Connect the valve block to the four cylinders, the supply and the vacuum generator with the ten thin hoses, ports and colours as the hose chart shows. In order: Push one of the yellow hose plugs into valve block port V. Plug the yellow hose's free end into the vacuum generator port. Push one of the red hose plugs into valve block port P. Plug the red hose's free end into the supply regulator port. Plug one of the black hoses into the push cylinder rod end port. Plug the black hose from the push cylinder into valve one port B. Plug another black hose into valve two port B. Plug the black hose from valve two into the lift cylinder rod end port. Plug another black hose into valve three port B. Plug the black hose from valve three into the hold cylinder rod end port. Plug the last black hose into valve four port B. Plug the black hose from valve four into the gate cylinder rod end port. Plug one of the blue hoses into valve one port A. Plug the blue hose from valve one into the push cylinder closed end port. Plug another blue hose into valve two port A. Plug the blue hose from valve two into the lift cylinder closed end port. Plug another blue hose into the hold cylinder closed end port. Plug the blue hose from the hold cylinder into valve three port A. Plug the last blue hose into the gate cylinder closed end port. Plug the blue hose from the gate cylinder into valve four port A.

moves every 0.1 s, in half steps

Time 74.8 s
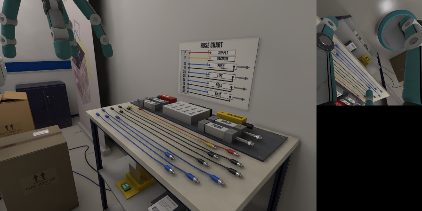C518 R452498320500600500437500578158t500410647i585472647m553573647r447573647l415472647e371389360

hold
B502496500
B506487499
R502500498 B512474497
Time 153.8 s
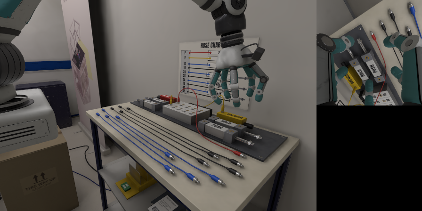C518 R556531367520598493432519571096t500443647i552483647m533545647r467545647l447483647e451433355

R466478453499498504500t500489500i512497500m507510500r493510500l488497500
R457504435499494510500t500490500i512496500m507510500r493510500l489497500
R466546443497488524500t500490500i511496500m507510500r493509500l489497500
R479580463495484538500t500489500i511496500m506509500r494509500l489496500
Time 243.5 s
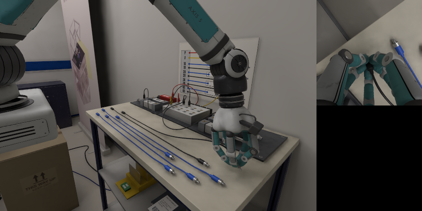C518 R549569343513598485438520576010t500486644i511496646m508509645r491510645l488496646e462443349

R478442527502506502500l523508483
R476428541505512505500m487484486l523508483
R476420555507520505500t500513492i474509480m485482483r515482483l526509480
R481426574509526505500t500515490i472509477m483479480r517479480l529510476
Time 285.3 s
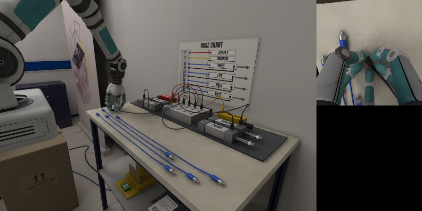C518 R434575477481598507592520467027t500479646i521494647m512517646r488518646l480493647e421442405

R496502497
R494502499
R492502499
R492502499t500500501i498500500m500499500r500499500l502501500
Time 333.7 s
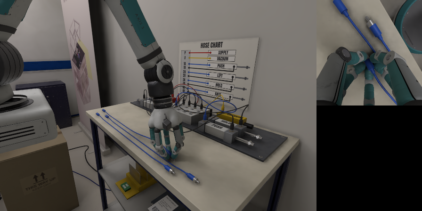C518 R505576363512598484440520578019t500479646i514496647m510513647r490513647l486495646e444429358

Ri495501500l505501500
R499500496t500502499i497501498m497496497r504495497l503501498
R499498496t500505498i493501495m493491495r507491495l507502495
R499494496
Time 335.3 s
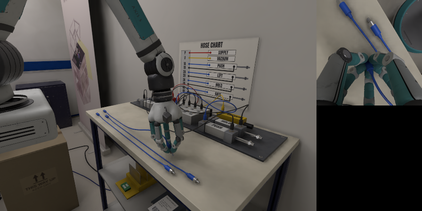C518 R505570363512598484440520578009t500483645i512496646m507508645r494508645l488496645e440426357

R480442523502506502500t500520487m483477478r517477477
R479428537505514505500m484478479r516477478
R486418555509524505500i469509474m485478480r516478479
R498420572511532506500
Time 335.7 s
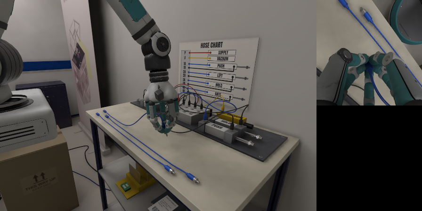C518 R501555372509599487449516584007t500484644i511496645m506507644r494507644l489496645e428421356

R514432587515538508500
R529448597517542508500
R540464601519546507500
R546472602521548505500
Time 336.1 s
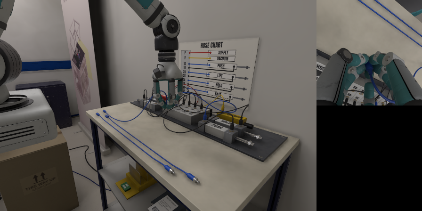C518 R507543393501600497477503597007t500484644i511496645m506507644r494507644l489496645e430422360

R546472602522550503500m486478481r515478480l532508473
R544472601522550501500
R544472601522550499500
R544474601523548497500
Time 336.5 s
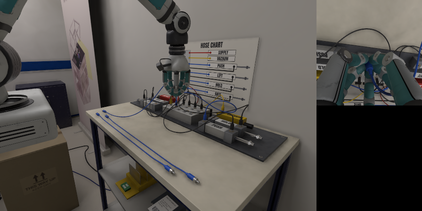C518 R517537416502599512515488598007t500484644i511496645m506507644r494507644l489496645e436427366

R544474601521544495500i470510475m482477476r518476476l530510475
R544480601517542492500
R542494599515536492500
R537516584513528494500
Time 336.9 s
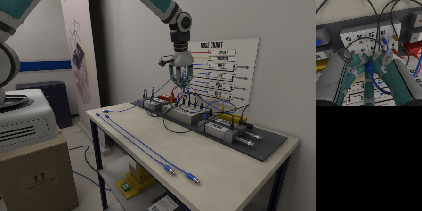C518 R526534439511597522543475587006t500484644i511496645m505507644r494507644l489496645e441432374

R525542554509520495500
R512556526507512497500
R505554507
R500540498502502498500
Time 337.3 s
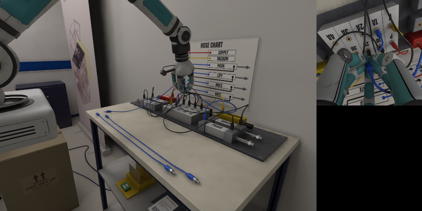C518 R530545447515596525551471581006t500484644i511496645m505507644r494507644l489496645e446438379

R500518498
hold
hold
hold
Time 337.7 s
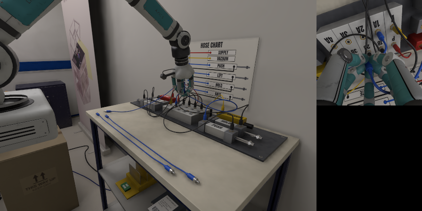C518 R530547447516595525551470581006t500484644i511496645m505507644r494507644l489496645e447438380

hold
R499498496
hold
R501498496
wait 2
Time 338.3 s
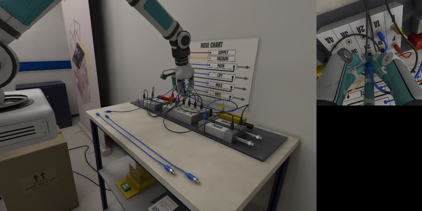C518 R530547447516595525551470581006t500484644i511496645m505507644r494507644l489496645e447438380

R491516495505500497500
R485536492507500495500
R485544492509500495500
R489542494509500493500
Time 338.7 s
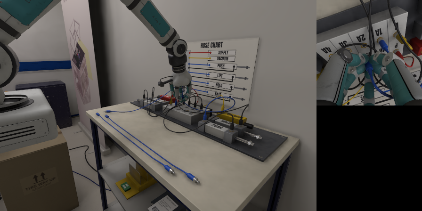C518 R528555446519593530550464579006t500484644i511497645m505507644r494507644l489496645e447438379

R493534495507500495500
R497524495
R499514496
R498504498
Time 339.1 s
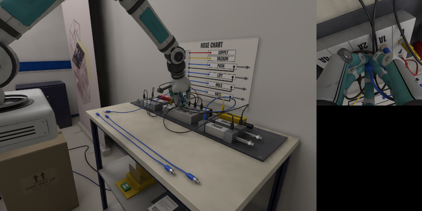C518 R528560446520592532550462578006t500484644i511497645m505507644r494507644l489496645e448439380

hold
hold
R498502498
R498508498
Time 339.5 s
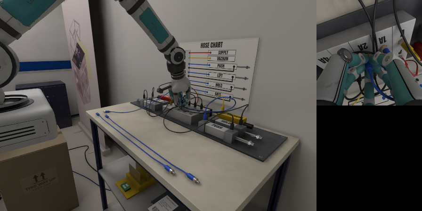C518 R528560446520592532550462578006t500484644i511497645m505507644r494507644l489496645e448439380

R498512498
R498514498
R498516498
R498520498
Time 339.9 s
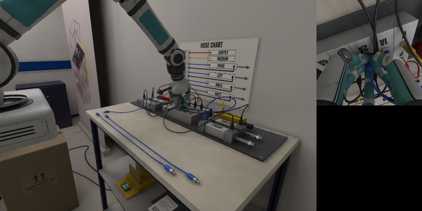C518 R528561446521592533549461578006t500485644i511497645m505507644r494507644l489496645e449440380

R498520498
R498522498
R498524498
R498524498
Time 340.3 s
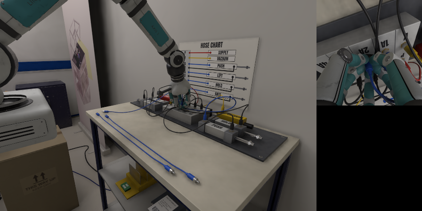C518 R528563446521592533549461578006t500485644i511497645m505508644r494507644l489497645e449441381

R498520500
hold
hold
R498510500
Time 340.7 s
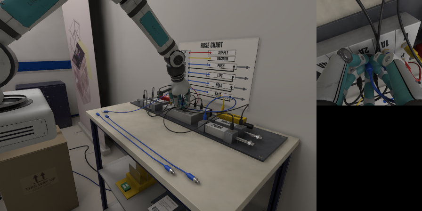C518 R528563446521592532549462578006t500485643i511498645m505508644r494507645l489497645e449441381

R498502498
R498498498
R498494498
R498492498
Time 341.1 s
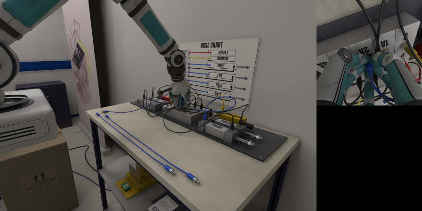C518 R528562446520593532550462578006t500485644i511497645m505507644r494507645l489496645e449441381

R498490498
hold
hold
hold
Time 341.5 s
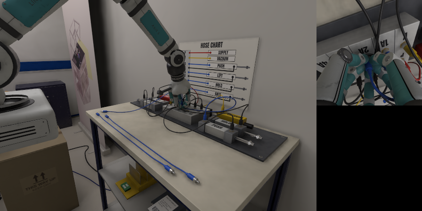C518 R528562446520593532550462578006t500484644i511497645m505507644r494507644l489496645e449440380

R498500498
R498506498502500498500
R498512498
R500516498
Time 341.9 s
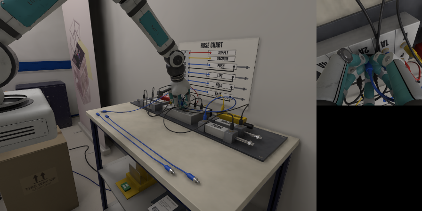C518 R527562446521592533549461578006t500485644i511497645m505507644r494507644l489497645e449440380

hold
R498516500
hold
hold
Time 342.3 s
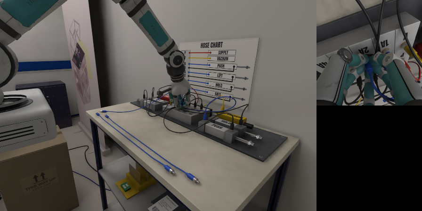C518 R528562446521592533549461578006t500485644i511497645m505507644r494507645l489496645e449441381

R498510500
R498504500i471509476m483477478l530510476
R498502498t500513492i478506484m489484485r513483484l522507483
R498500498t500502499i495501496m499498497r502498496l505501495
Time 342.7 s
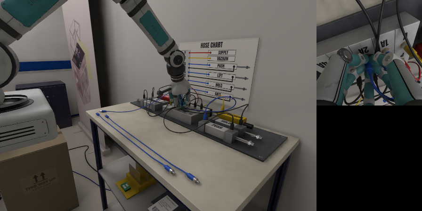C518 R528562446521592533549461578007t500485644i511497645m505508644r494507645l488496645e449440380

R498498498t500495502i508497501m507509502r494509501l492497501
R498496498t500493503i510496502m508510503r493510502l491497502
Rt500493503i510496502m509510503r493510502l491497502
Rt500493503i509496502m507508503r497505502l496498501
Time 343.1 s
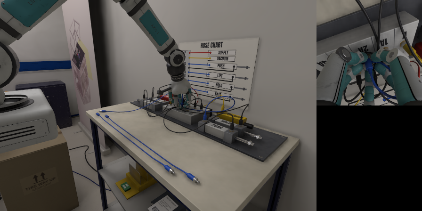C518 R528562446521592533549461578024t500481645i519494646m511517646r487517646l479493646e449440380

Ri507497502m506506502l499500500
Rt500493503
R498502498t500493503m502501501
R498494498t500493503i504498502m498497500
